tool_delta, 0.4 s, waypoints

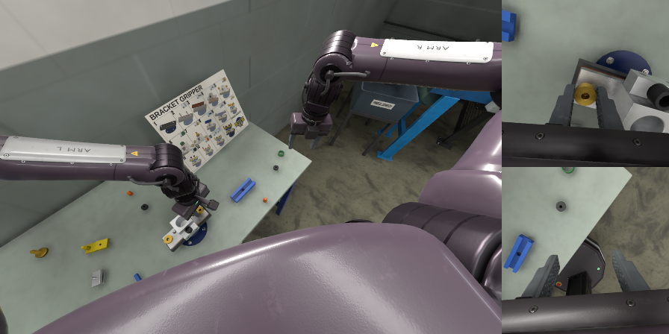R 176 446 377, 0 100 0, 100 0 -4, 65. L -182 584 195, 0 100 0, -49 0 -87, 26. Base. Camera 678, 0 84 54, 100 0 0

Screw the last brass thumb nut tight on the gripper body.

R500500500 L500500501500500500515
